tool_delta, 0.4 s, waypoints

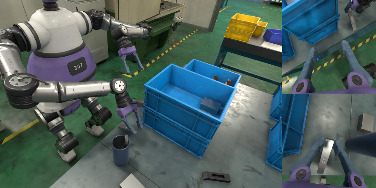R 17 585 466, 44 80 -40, -68 0 -74, 24. L -6 463 764, 41 71 -57, -81 0 -59, 70. Camera 669, 4 64 77, 100 -6 0

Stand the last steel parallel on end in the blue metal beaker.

R502498455503533497476 L500500500500500500500
